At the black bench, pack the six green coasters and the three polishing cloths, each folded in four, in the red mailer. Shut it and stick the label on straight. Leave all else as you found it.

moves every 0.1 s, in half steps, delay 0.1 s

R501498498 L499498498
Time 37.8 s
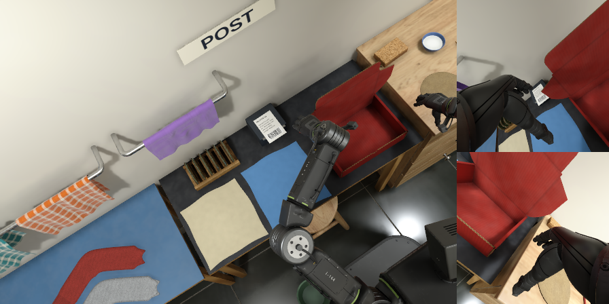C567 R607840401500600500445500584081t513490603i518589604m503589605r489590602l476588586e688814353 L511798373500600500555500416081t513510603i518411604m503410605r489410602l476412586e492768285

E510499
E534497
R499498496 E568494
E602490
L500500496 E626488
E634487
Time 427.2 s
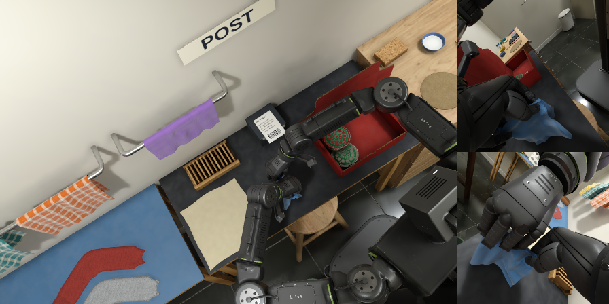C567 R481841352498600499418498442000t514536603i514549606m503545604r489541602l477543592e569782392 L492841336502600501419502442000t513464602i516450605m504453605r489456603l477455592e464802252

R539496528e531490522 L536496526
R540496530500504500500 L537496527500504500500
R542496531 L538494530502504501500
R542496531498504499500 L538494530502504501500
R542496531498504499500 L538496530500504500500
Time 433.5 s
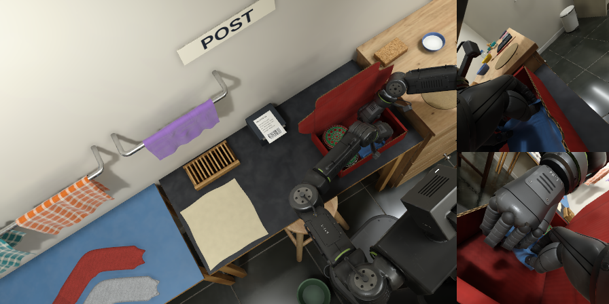C567 R563865406498600499414498449000t514536603i514549606m503545604r489541602l477543592e648793401 L573865389501600501414501449000t514464602i516450605m504453605r489456603l477455592e503816322

hold
hold
hold
Rt502521490 Li501515494
Rt501514494i502487495m500498499r500503500l500502500 Lt501487494i501511496m500503498r500498500l500498500
Rt499501499i503496498m500503500r500507500l498507500 Lt500499500i501504499m500499500r500494500l500495500
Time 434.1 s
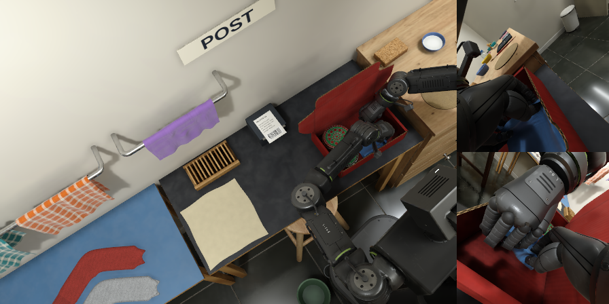C567 R564865406498600499414498449000t514536603i514549606m503545604r489541602l477543592e649794401 L574865390501600501414502449000t514464603i517450605m504452605r489456603l477455592e504817322

Rt498492501i503502499m500506501r501507500l500510500 Lt498509502i500498500m500496501r501493499l500493500
Rt498491501i502503499m500506501r500507500 Lt498510502i500497500m500496501r501494499
Rt498491502i501504500r500505500 Lt499510501r500496500l500495500
Rt499496501i500502500 Lt500504500
Rt500499500r500502500 Lt500501500
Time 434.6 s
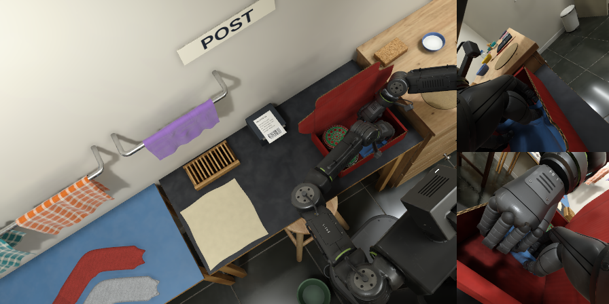C567 R564865406498600499414498449013t512526605i518552605m503552605r489551602l477553592e649794401 L574865390501600501414502449014t512474604i518448605m504448606r490448602l477447592e504817322

Rt500498500i500502500m500503500r500504500l500503500 Lt500502500i500498500m500498500r500497500l500497500
Rt500496500i500505500m500505500r500506500l500506500 Lt500505500i500495500m500494499r500494500l500494500
Rt500496500 Li500495500
Lm500497500
Rt500498500i500502500m500502500l500502500 Lt500502500i500498500m500498500
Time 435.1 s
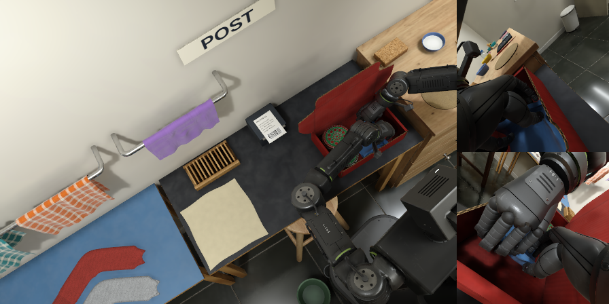C567 R564865406498600499414498449022t512522605i518556605m503557605r489557602l477559592e649794401 L574865390501600501414502449023t512479604i518443605m504442605r489442602l477440592e504817322

Rr500501500 Lr500499500l500499500
hold
R500494497 L501494498
R500486497t500498500i500501500m500501500r500501500l500501500 L503486500t500501500i500499500m500499500r500499500l500499500
R500464497 L503464500
R500442497i500502500m500502500r500502500l500502500 L503442497t500503500i500497500m500497500r500497500l500497500e494464510
R500424497t501499500 L500424494
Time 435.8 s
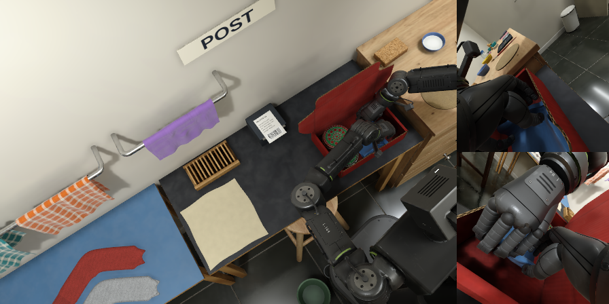C567 R564864406498600499414498449026t512520605i518559605m503559605r489559602l477561592e649793401 L574863390501600501414502449027t512480604i518441605m504440605r489440602l477439592e504816323

R500416494t501498500 L498418493t500503500i500497500l500497500
R500418494r500501500 L494418489m500498500r500498500
R498426493t500499500 L491424486t500502500i500498500l500498500e483450504
R498444493 L481438479
R499460492 L471452469t500502500i500499500m500499500r500499500
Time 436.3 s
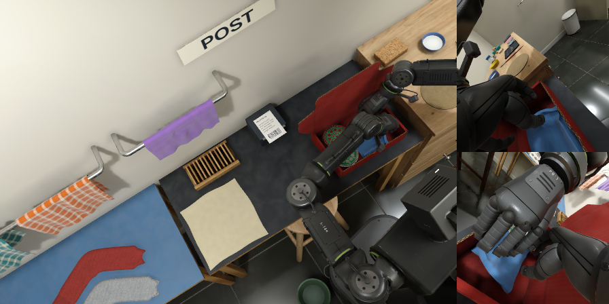C567 R564847406498600499414498449030t513518604i518560605m503560605r489561602l477562592e653790399 L573847389501600501414502449034t512484604i518437605m504437605r489437602l476435592e501806324

R500470494 L457462458e451466474
R500476494i500501500m500501500l500501500e498490499 L447468449i500499500m500499500r500498500l500499500
R500480494 L439472442m500499500
R501482493 L433476440t501501500i500499500m500499500l500498500
R501484493 L432480441i500499500m500499500
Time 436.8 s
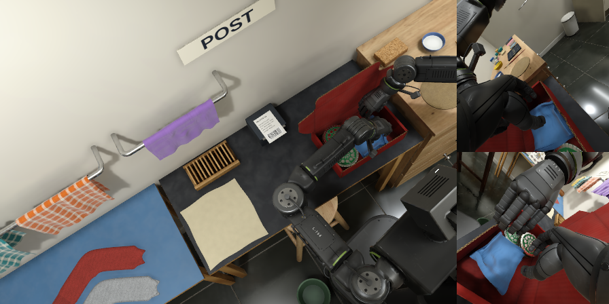C567 R564840405498600499414498449030t513518605i518561605m503561605r489561602l477563592e653788399 L564838380501600502414502449037t512486604i518436605m504435605r489435602l476433592e490798318

R502486494 L431482445497498500500t500502500i500499500m500499500r500499500
R501488496 L433486450497494500500t500501500
R501488496 L433488455500490500500t500501500i500499500m500499500
R500490494 L432490457500488500500
R501490493 L432492457500488500500t500501500i500499500m500499500r500499500l500499500
